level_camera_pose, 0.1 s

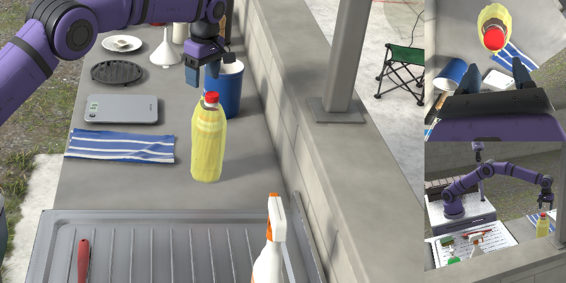R 22 713 1415, 0 100 1, -68 1 -73, 61. Camera 977, 4 54 84, 100 -7 0
R505678604500600501432501427061

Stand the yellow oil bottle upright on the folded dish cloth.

R506678603500600501432501427061
